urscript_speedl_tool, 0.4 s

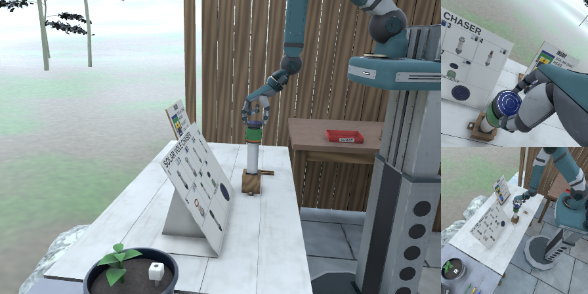R 128 291 1184, -5 97 -22, -93 4 38, 33, tips 13 14 124, 16 80 126, 6 45 63. Base. Camera 561, 0 31 95, 100 -1 0

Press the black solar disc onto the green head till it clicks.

speedl(in_tool([-0.005, 0.001, 0.025, 0.00, 0.00, 0.00]), a=5)
rq_move(206)
set_thumb([0.000, 0.000, 0.000])
set_index([0.000, 0.000, 0.000])
set_middle([0.000, 0.000, 0.000])
set_base([0.000, 0.000, 0.000])
